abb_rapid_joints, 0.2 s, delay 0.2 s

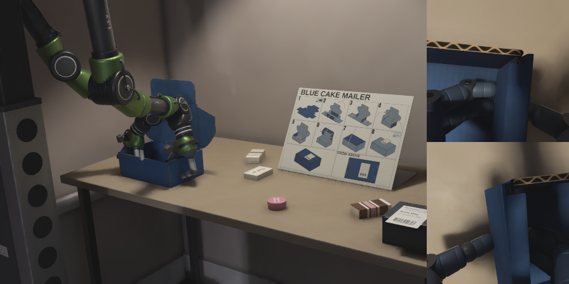R joints -11 -1 75 -25 -87 -74, 394 -173 800, -9 22 -97, 6 98 21, 5, tips 0 -11 128, 12 10 130, -12 10 130. L joints -31 19 41 -26 -98 -62, 381 68 791, -34 3 -94, 3 100 2, 5, tips 0 13 127, 12 -9 129, -12 -9 128. Torso joints 798. Base. Camera -941 -1448 1423, 74 62 -26, 62 -78 -7
T_ROB_R: MoveAbsJ [-11.4,-1.5,75.2,-25.5,-86.8,-73.5], vmax, fine, tool0;
T_ROB_R: g_MoveTo 4.7;
T_ROB_R: Set_thumb [0.0,-11.3,128.2];
T_ROB_R: Set_index [11.5,10.4,129.6];
T_ROB_R: Set_middle [-11.5,10.4,129.7];
T_ROB_L: MoveAbsJ [-31.5,19.4,41.2,-26.5,-98.0,-62.4], vmax, fine, tool0;
T_ROB_L: g_MoveTo 5.3;
T_ROB_L: Set_thumb [0.0,13.3,127.0];
T_ROB_L: Set_index [11.5,-8.8,129.0];
T_ROB_L: Set_middle [-11.5,-9.4,128.3];
Set_torso [797.9];
Set_base [0.0,0.0,0.0];

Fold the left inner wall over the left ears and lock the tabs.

T_ROB_R: MoveAbsJ [-11.8,-6.0,85.0,-26.4,-87.8,-73.9], vmax, fine, tool0;
T_ROB_R: g_MoveTo 14.0;
T_ROB_R: Set_thumb [0.0,-15.6,128.4];
T_ROB_R: Set_index [11.5,15.4,129.2];
T_ROB_R: Set_middle [-11.5,15.4,129.3];
T_ROB_L: MoveAbsJ [-32.9,9.8,62.3,-28.0,-104.5,-62.6], vmax, fine, tool0;
T_ROB_L: g_MoveTo 14.9;
T_ROB_L: Set_thumb [0.0,18.6,127.3];
T_ROB_L: Set_index [11.5,-14.5,129.5];
T_ROB_L: Set_middle [-11.5,-14.6,128.6];
